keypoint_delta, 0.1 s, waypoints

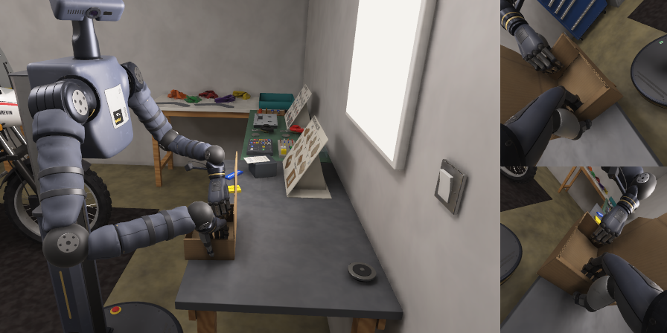R -105 650 941, 16 98 9, 3 -9 100, 34, tips 16 24 124, 21 74 125, 4 73 125, -13 71 122, -28 71 109. L -105 656 1158, 16 97 17, 1 -18 98, 4, tips 16 -37 123, 20 -56 122, 5 -56 123, -12 -56 121, -27 -61 109. Base. Camera 1487, 1 37 93, 100 -2 0

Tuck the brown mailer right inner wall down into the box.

R501503513499496494497508446t501519494i500491499m500494499r500497499l500500500 L500506501500501494500499503t503473488i500511495m499509496r500501500l500500500 B500500500
